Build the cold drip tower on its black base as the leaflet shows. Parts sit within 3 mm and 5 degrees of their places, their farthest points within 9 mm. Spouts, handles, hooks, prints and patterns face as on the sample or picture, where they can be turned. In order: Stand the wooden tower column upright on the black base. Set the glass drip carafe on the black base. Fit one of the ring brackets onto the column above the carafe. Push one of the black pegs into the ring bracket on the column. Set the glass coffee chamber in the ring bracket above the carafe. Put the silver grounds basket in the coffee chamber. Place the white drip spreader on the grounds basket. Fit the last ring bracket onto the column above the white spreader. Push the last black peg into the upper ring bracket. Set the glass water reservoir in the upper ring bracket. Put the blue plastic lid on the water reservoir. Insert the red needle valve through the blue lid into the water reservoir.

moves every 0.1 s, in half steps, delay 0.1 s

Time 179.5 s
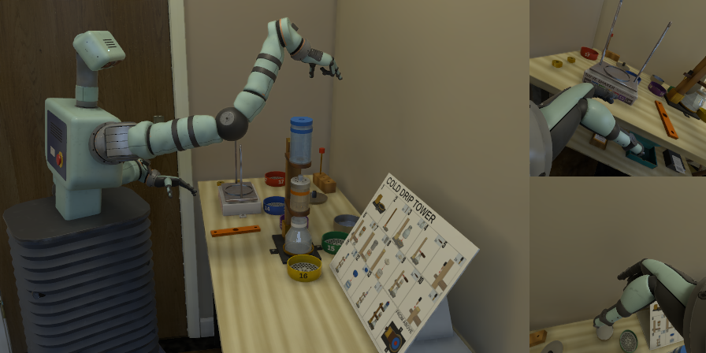C521 R551563632525577559592500461052t512494604i513582606m505536562e483587583 L433674672558539428426489434081t513510603i518411604m503410605e320679693

hold
hold
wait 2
R494496499
hold
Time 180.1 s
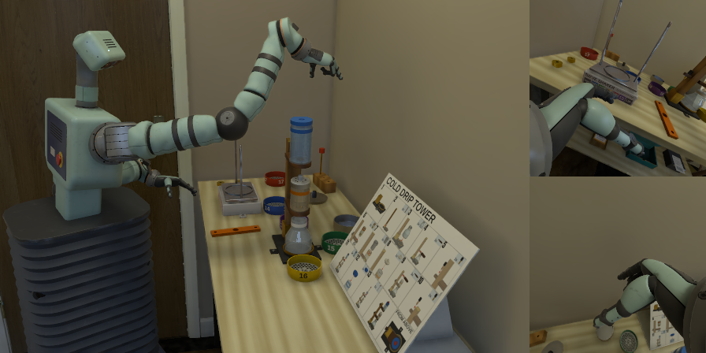C521 R552563633525577559592500461052t512494604i513582606m505536562e483587584 L433674672558539428426489434081t513510603i518411604m503410605e320679693

hold
hold
B502500504
R496494501 B507498515
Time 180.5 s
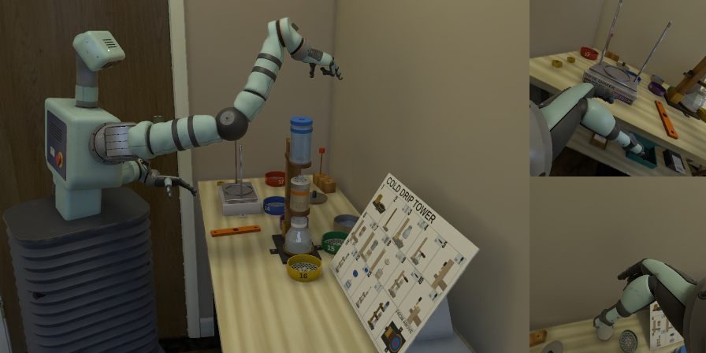C521 R551563632525577559592500461052t512494604i513582606m505536562e483587584 L433674672558539429426489434081t513510603i518411604m503410605e320679693

B515496530
B522495545
B528495557
B532494565
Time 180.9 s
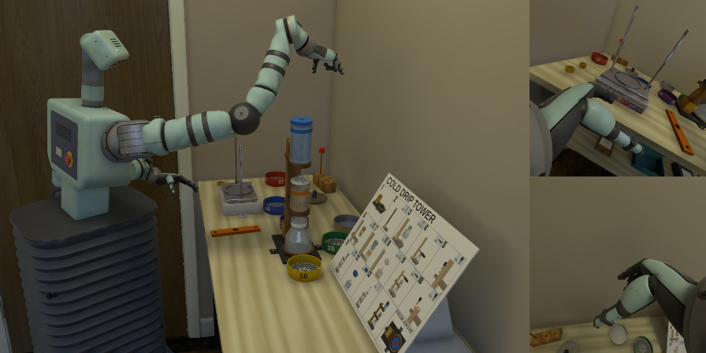C521 R555563650520576561595500469052t512494604i513582606m505536562e492587597 L434674679564539434432490428081t513510603i518411604m503410605e320679692

B534494568
B533494567
B530495562
B525495553
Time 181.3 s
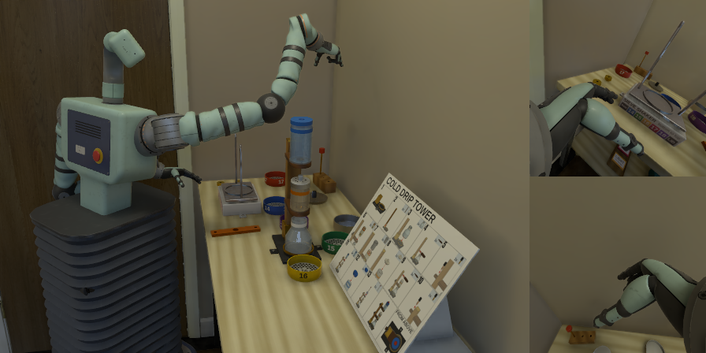C521 R561564697507577564599500489052t512494604i513582606m505536562e509587630 L437675700576539448448489416081t513510603i518411604m503410605e322679689

B519496540
B512498525
B505499510
hold
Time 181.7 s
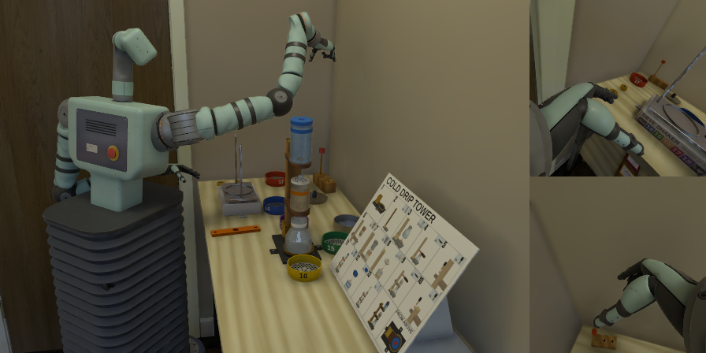C521 R559563726499577564600500502052t512494604i513582606m505536562e516587652 L435675713582539458459489409081t513510603i518411604m503410605e322679687

hold
hold
hold
hold
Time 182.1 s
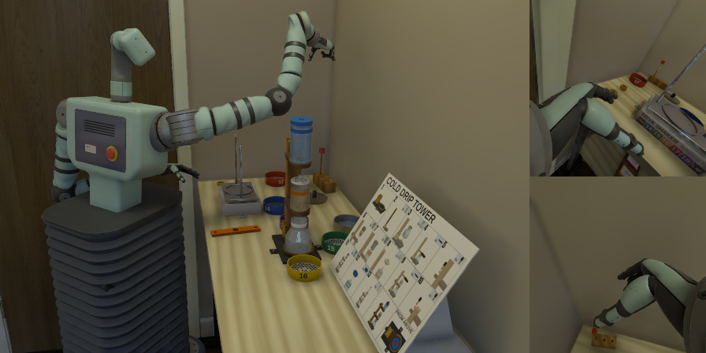C521 R558563724499577564600500502052t512494604i513582606m505536562e516587652 L435674712582539458459489409081t513510603i518411604m503410605e322679687

hold
hold
R496500498i500503499
R498522504t500506500i500498499
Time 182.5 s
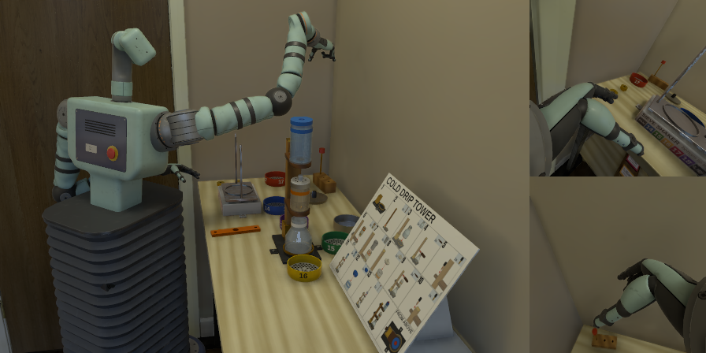C521 R559563725499577564600500502052t512494604i513582606m505536562e516587653 L435674713582539458459489409081t513510603i518411604m503410605e322679687

R500548513497502500500t500512500i500492499
R503574520t500511500
R504592525497502500500t500509500
R505600526496504501500t500503500
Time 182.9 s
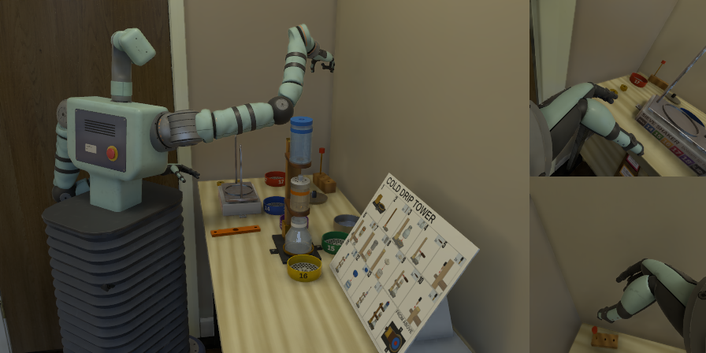C521 R560576729500578563600500500037t512505605i513573606m505536562e517594651 L435674713582539458459489409081t513510603i518411604m503410605e323679687

R504600525496504501500t500499500i500499500
R502600526497504500500t500503500i500494500
R503602528497504500500t501500500i500497500
R505602526496504501500t500501500i500497500
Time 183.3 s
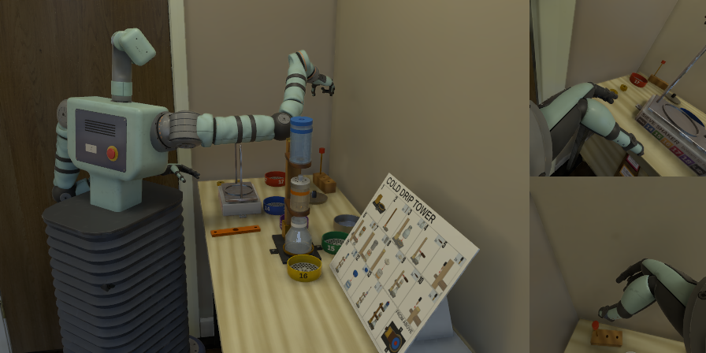C521 R561597734502579561600500497035t512507605i513572605m505536562e518606650 L435674713582539458459489409081t513510603i518411604m503410605e322679687

R505602526t501507500i501492500m500500499
R504600525497504500500t500500499i500498500m500500501
R504600525497504500500t500500499i500502500
R503596520497502500500m500500501
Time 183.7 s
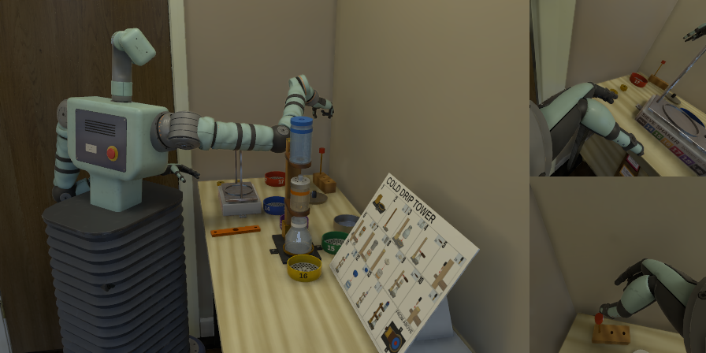C521 R563623740503581559600500494028t513511604i513566605m505536562e517617651 L435674713582539458459489409081t513510603i518411604m503410605e322679687

R501590514497502500500t500499500
R499572506
R496550501
R496524498
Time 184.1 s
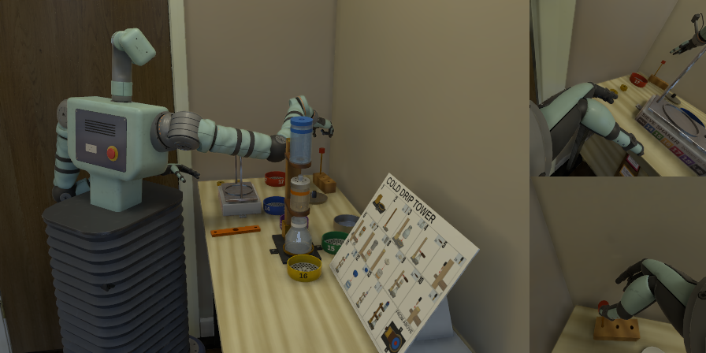C521 R564642743504582557600500493032t513509604i513570605m505536563e514626652 L435674713582539458459489409081t513510603i518411604m503410605e322679687

hold
hold
hold
hold
R498514501t500504500i500497500e500500500
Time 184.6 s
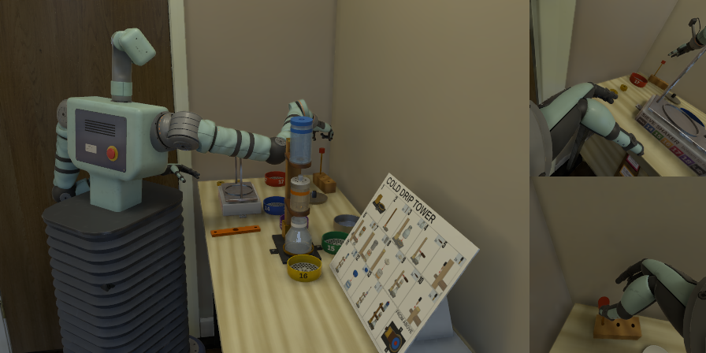C521 R564644743504582557600500493032t513509604i513570605m505536563e514627651 L435674713582539458459489409081t513510603i518411604m503410605e322679687

R501532504t500506500i500495500
R500538507i500495500
R500536510t500504500i500495500
R499532511i500497500
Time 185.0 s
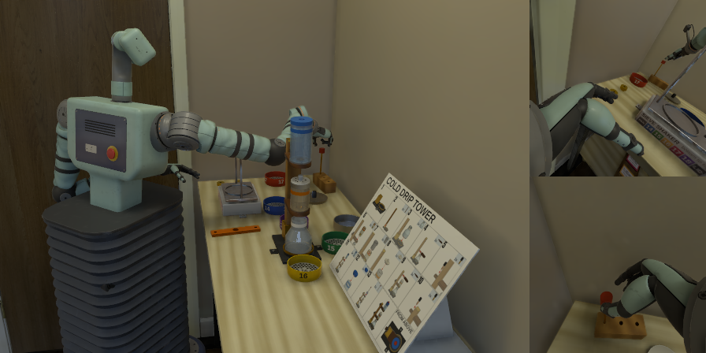C521 R564651745504582557600500493024t513514604i513565605m505536563e513629652 L435674713582539458459489409081t513510603i518411604m503410605e322679687

R499522511t500507499i500493499m500500498
R496510508t500499500i500499500m500501500
Rt500505499i500494499m500500499
Rt500499501i500502501m500500501
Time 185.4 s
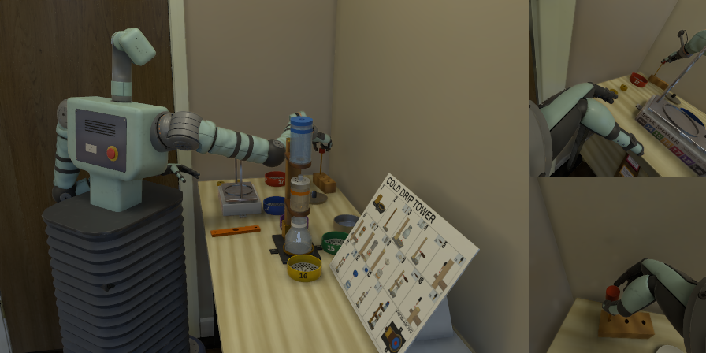C521 R564656747504582557600500493019t513517604i513561605m505537562e512631654 L435674713582539458459489409081t513510603i518411604m503410605e323679687

hold
Rt500500501i500499501
Rt500505500i500494500
Rt500506500i500493500
Rt500506500i500493500
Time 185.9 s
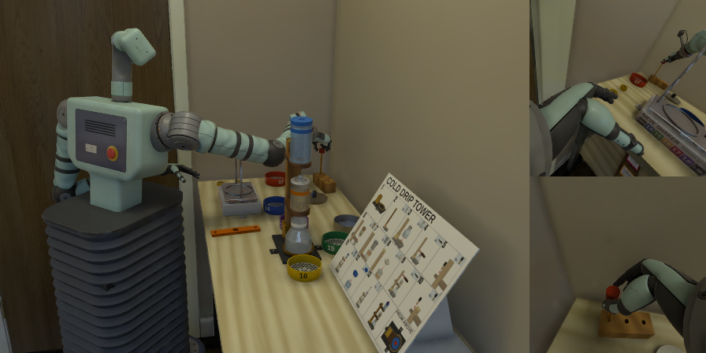C521 R564656747504582557600500493015t513520605i513557606m505536562e512631654 L435674713582539458459489409081t513510603i518411604m503410605e322679687

Rt500505500i500493500
Rt500502499i500496499
Rt500507498i501492497m500500499
Rt501513496i502487495m500500497
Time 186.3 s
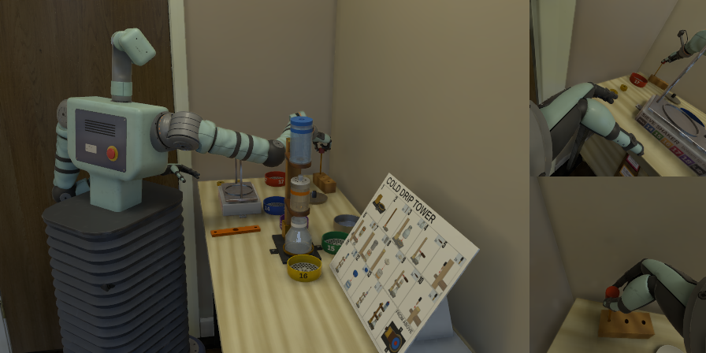C521 R564656747504582557600500493011t513522605i513554606m505536563e512631654 L435674713582539458459489409081t513510603i518411604m503410605e322679687

Rt501515496i502487495
Rt501515496i502487496m500500497
Rm500500497
Ri502487496
Rm500500497
R497492500
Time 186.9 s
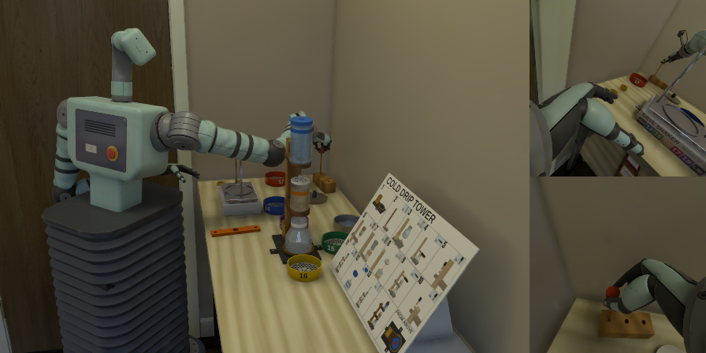C521 R564656747504582557600500493009t513523604i513553605m505537558e512631654 L435674713582539458459489409081t513510603i518411604m503410605e322679687

R497472500
R499450498m500500498
R498436497
R496432498
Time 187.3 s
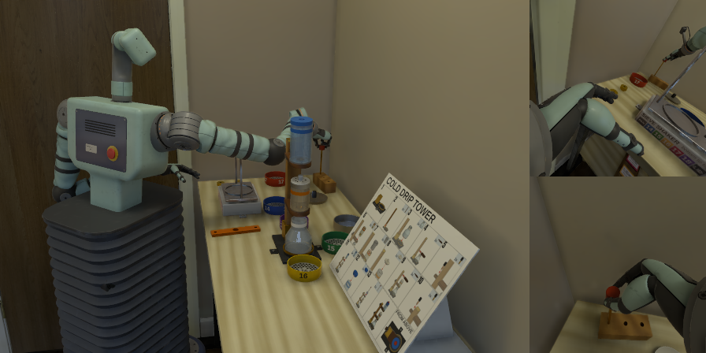C521 R565651747504582557600500493009t513523604i513553605m506537556e512629654 L435674713582539458459489409081t513510603i518411604m503410605e322679687

R495424494m500501498
R495416486
R491408479e512460493
R489400473
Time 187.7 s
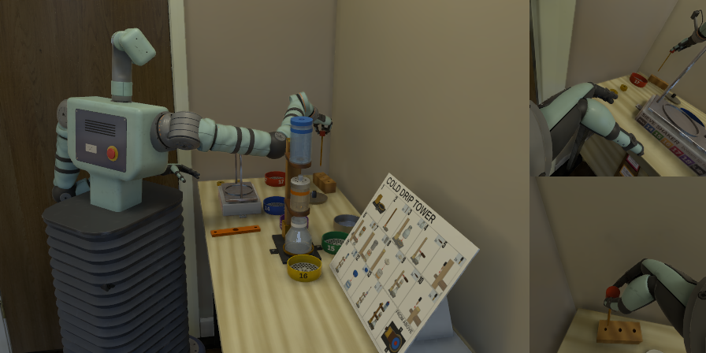C521 R564635745504582557600500493010t513523604i513553605m506538553e514623655 L435674713582539458459489409081t513510603i518411604m503410605e322679687

R490394470
R490396470
R491396472
R491394472
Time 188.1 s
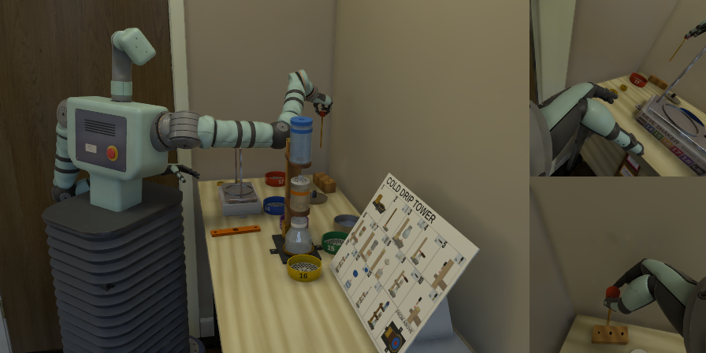C521 R563616740504582557600500493010t513523604i513553605m506538553e516614653 L435674713582539458459489409081t513510603i518411604m503410605e322679687

R488394471
R490394470
R490396470
R488396471
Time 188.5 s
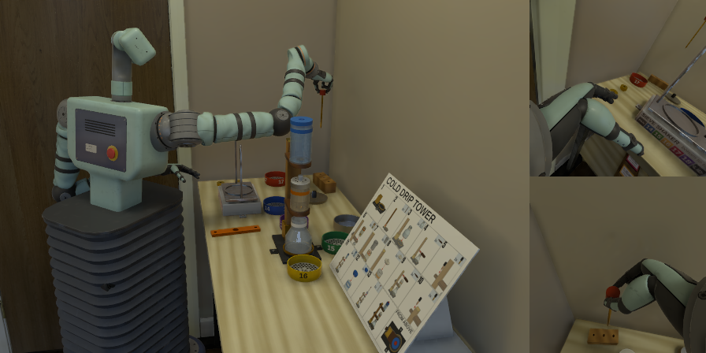C521 R561591733504582557600500493010t513523604i513553605m506538553e517602654 L435674713582539458459489409081t513510603i518411604m503410605e322679687

R489400473
R491406474
R491424479
R492446483
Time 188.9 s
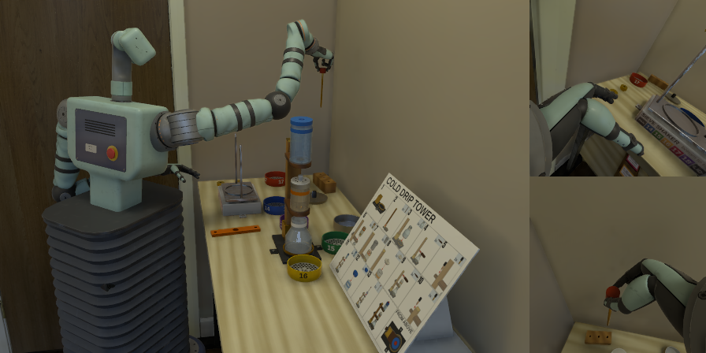C521 R560570727503582557600500493010t513523604i513553605m506538553e515589657 L435674713582539458459489409081t513510603i518411604m503410605e322679687

R494470492
hold
hold
hold
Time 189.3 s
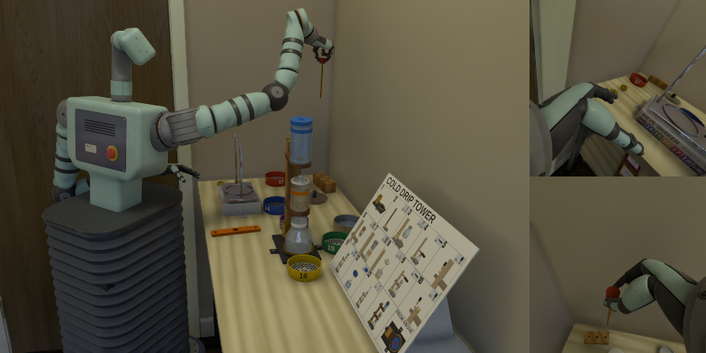C521 R559563725504582557600500493010t512523604i513553605m506538553e513584658 L435674713582539458459489409081t513510603i518411604m503410605e322679687

B500500499
B498501493
B494503481
B489505467
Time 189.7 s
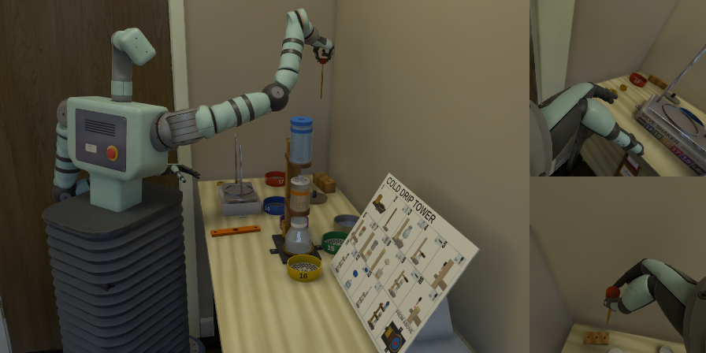C521 R560564724504582557600500492010t513523604i513553605m506538553e513585657 L435675712582539457458489410081t513510603i518411604m503410605e322679687

R491492492 B486507455
B483509445
B480510436
B478511430
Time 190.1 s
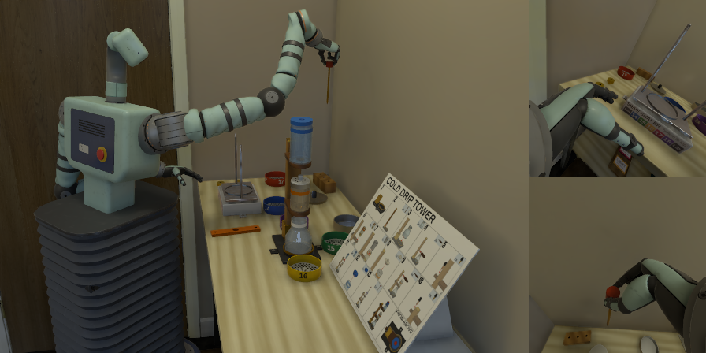C521 R563563697512582556598500479010t512523604i513553605m506538553e508585637 L438674702576539447447489416081t513510603i518411604m503410605e323679692

B477512427
B477512426
B478512428
B480511433
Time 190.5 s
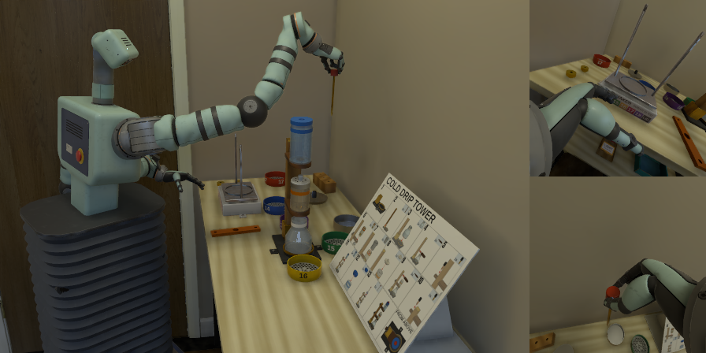C521 R560563652524582552591500459010t512523604i513553605m506538553e493585605 L439674684562539432430489430081t513510603i518411604m503410605e325679699

B482510441
B485508451
B488506462
B492504475
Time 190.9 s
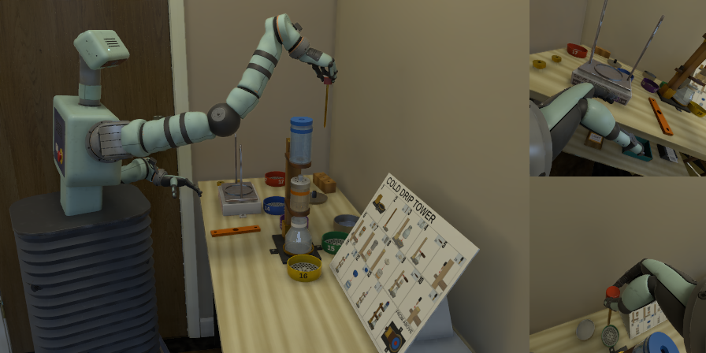C521 R550563616533582547582500443010t512523604i513553605m506538553e476585582 L437674670549539422418489444081t513510603i518411604m503410605e328679705

B496501489
hold
hold
hold
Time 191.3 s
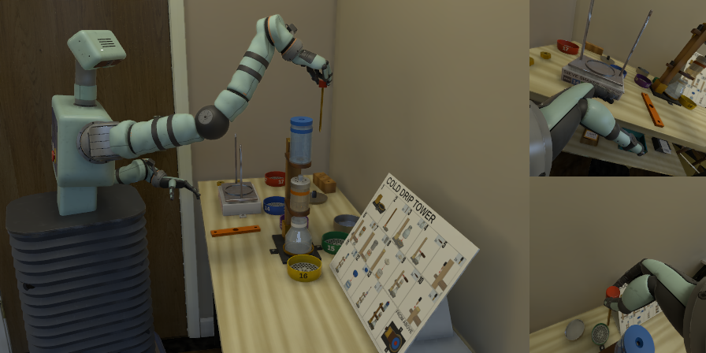C521 R547563607535582546579500439010t512523604i513553605m506538553e471585576 L437674666545539420416489447081t513510603i518411604m503410605e329679707

hold
hold
hold
hold
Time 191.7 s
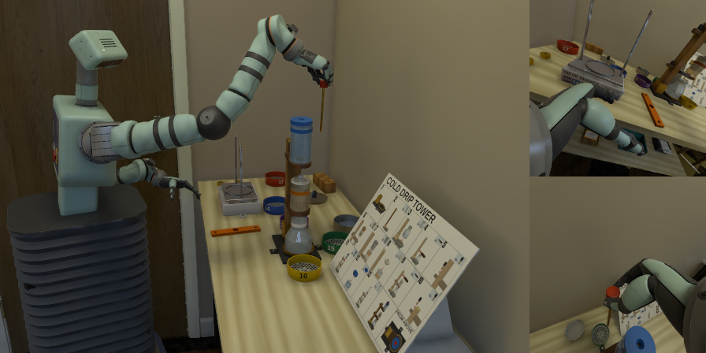C521 R547563607535582546579500439010t512523604i513553605m506538553e471585576 L437674666545539420416489447081t513510603i518411604m503410605e329679706

hold
R486474491500490500500
R473448481502480499500
R462428474503470500500
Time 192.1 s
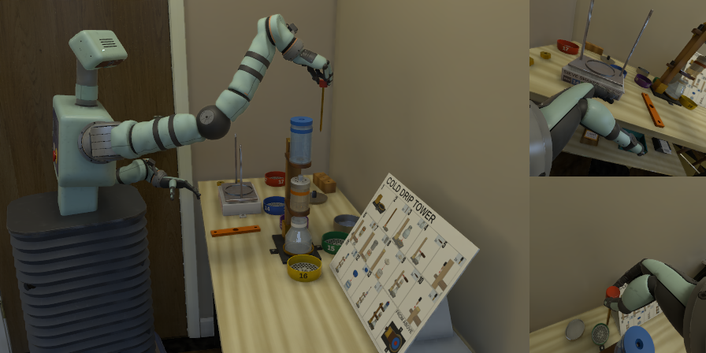C521 R546562606533582547581500441010t512523604i513553605m506538553e471584576 L437675666545539420416489447081t513510603i518411604m503410605e329679706

R456422468503464500500
R450434458504464499500
R448456452504466499500
R460490460504474499500
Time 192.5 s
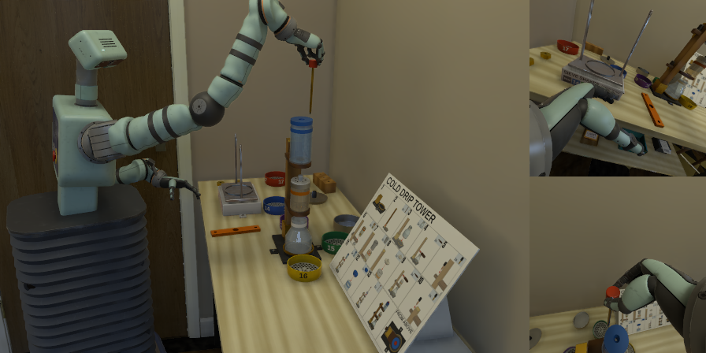C521 R537547599521581556593502463010t512523604i513553605m506538553e467574573 L436674666545539420416489447081t513510603i518411604m503410605e329679706

R476514475503484500500
R488514491
hold
R495498504
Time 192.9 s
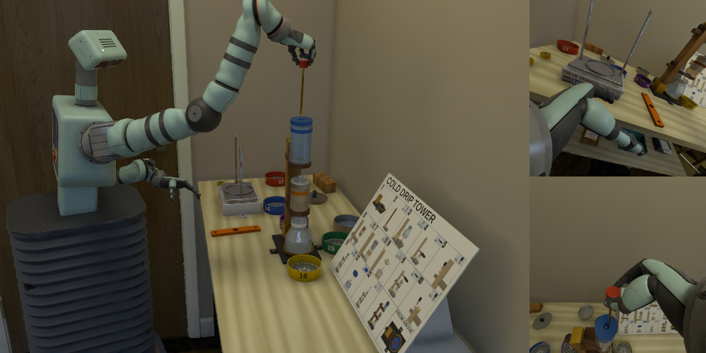C521 R532548593513579559597502476010t512523604i513553605m506538553e466577567 L437674666545539420416489447081t513510603i518411604m503410605e329679706

hold
hold
R497500502
R498504504
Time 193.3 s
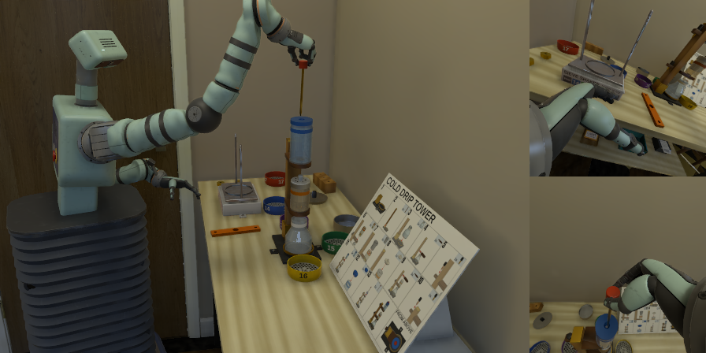C521 R531548593513579559597502476010t512523604i513553605m506538553e466577567 L437674666545539420416489447081t513510603i518411604m503410605e329679706

R496506505
R495506504
R497506502
R496506501
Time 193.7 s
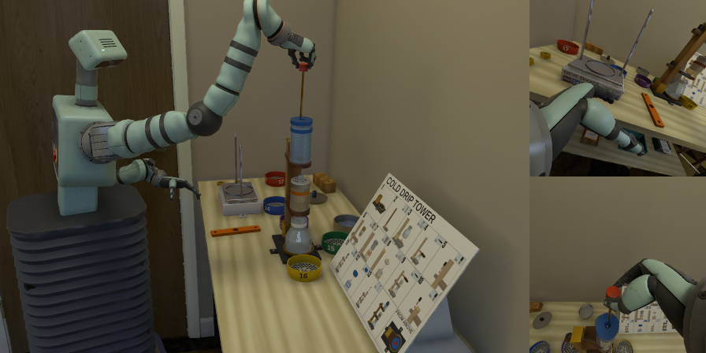C521 R532550594513579559597502476010t512523604i513553605m506538553e467579566 L437674666545539420416489447081t513510603i518411604m503410605e329679706

R496508501
R496508501
R497506502
R497506502
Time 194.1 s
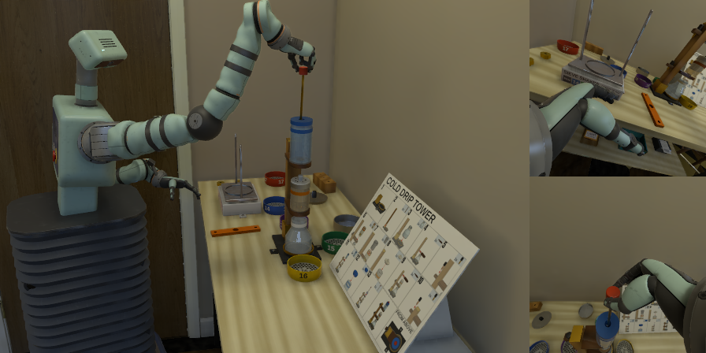C521 R532552594513579559597502476010t512523604i513553605m506538553e467582564 L437674666545539420416489447081t513510603i518411604m503410605e329679706

hold
hold
hold
R494516502502500499500
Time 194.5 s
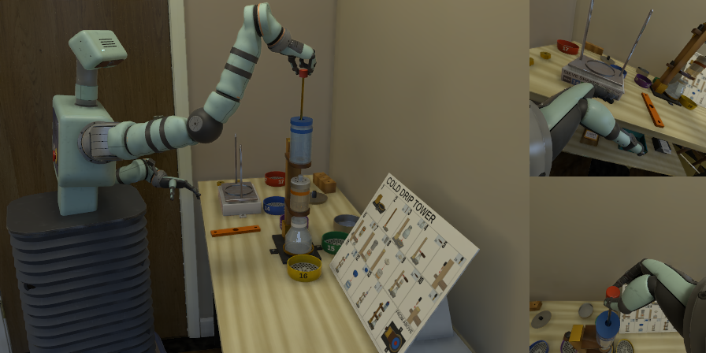C521 R532554594513579559597502476010t512523604i513553605m506538553e467583564 L437674666545539420416489447081t513510603i518411604m503410605e329679706

R494536502t503514496
R496544501
R496546501
R496546501
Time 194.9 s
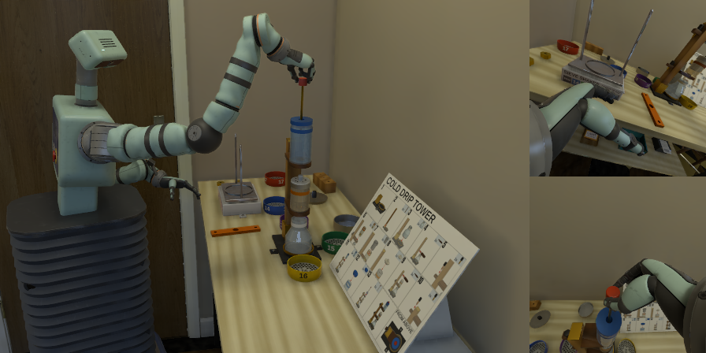C521 R532561594514579560597502476010t513523604i513553605m506538553e467590560 L437674666545539420416489447081t513510603i518411604m503410605e329679706

R494544502502500499500e499544486
R494544502e499546488
R496544501e496542488
R497540502e496536491
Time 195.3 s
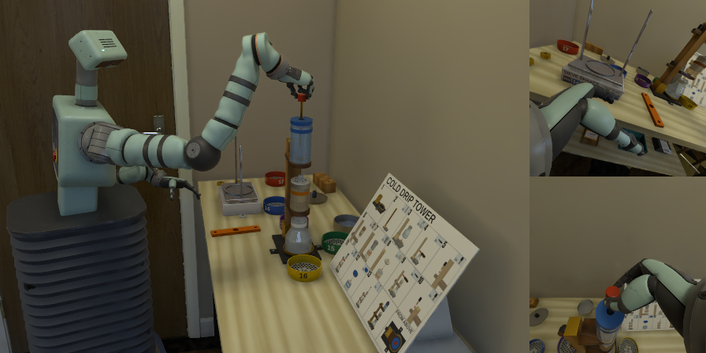C521 R531572594514578561597501476010t513523604i513553605m506538553e466600555 L437674666545539420416489447081t513510603i518411604m503410605e329679706

R495534504
R496526501
R496516501
R497512502
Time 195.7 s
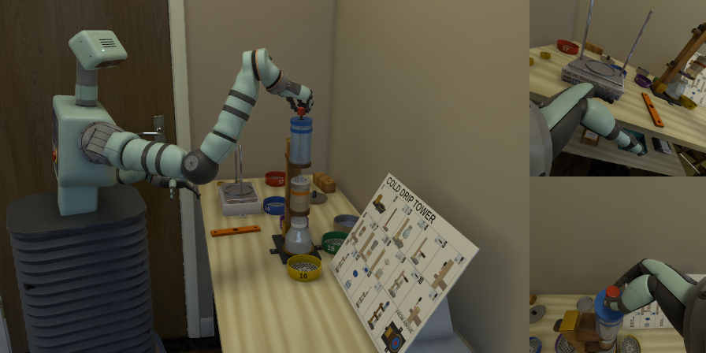C521 R531580594514578561597501476010t514523604i513553605m506538553e465607553 L437674666545539420416489447081t513510603i518411604m503410605e329679706

R497508502
R496504501t500514496
R496498501
hold
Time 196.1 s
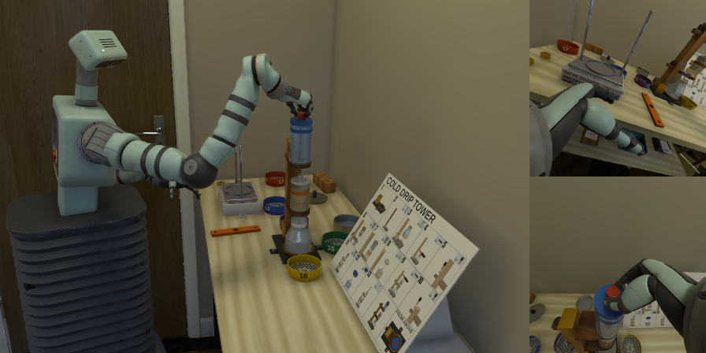C521 R531583594514578561597501476010t513523604i513553605m506538553e464609552 L437674666545539420416489447081t513510603i518411604m503410605e329679706

hold
Rt502511497i502490497
R496496501t501504499i501496499
R494496499t500499500i500501500
R494494499t500499500
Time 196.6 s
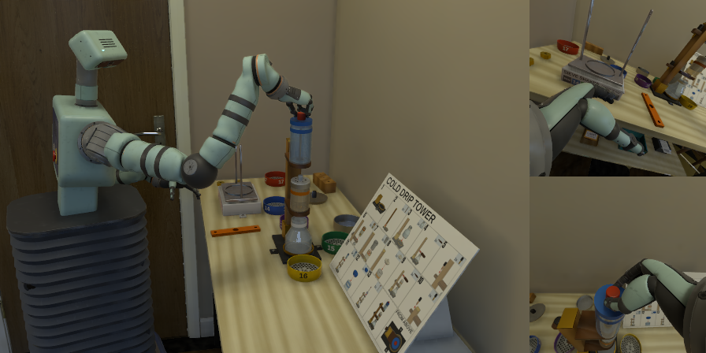C521 R531583594514578560597501476010t513523604i513554606m506538553e464609552 L437674666545539420416489447081t513510603i518411604m503410605e329679706

Rt500498500i500502500
Rt500498500i500502500
Rt500495500i500507500m500500501
Rt500492500i500509500m500499505
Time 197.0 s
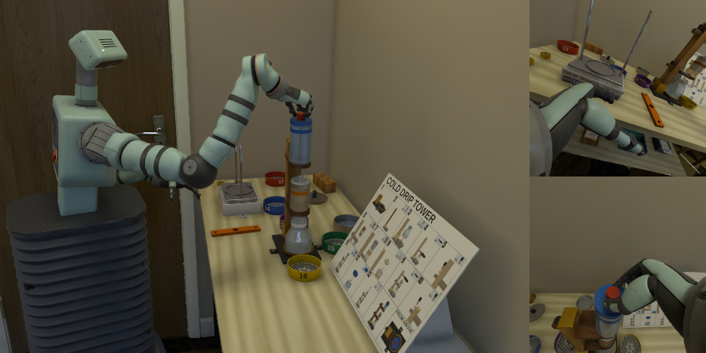C521 R531583594514578561597501476013t512521604i513556606m506538553e464609552 L437674666545539420416489447081t513510603i518411604m503410605e329679706

Rt500494500m500500505
Rm500500505
Rm500500505
R497492500
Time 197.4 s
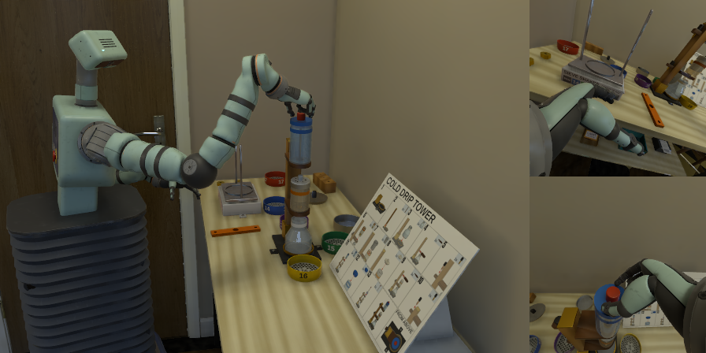C521 R531583594514578561597501476024t512514604i513565606m506537558e464609552 L437674666545539420416489447081t513510603i518411604m503410605e329679706

R494476489
R489460479m500500501
R470458465e489478483
R451466452
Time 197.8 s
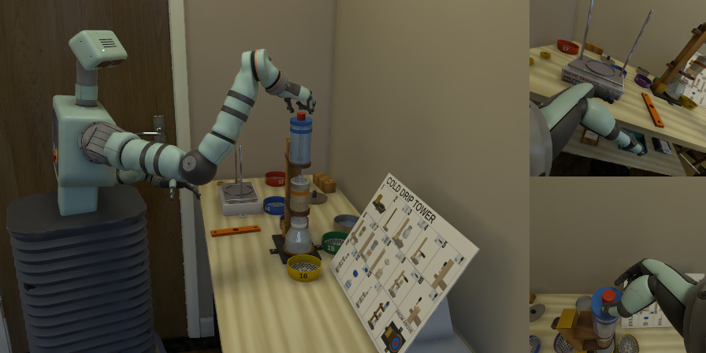C521 R530579591514578561597501476025t512514604i513565606m506537562e464606551 L437674666545539420416489447081t513510603i518411604m503410605e329679706

R436480443
R425492439e449506436
R422496441e448512442
R427496445e452510451
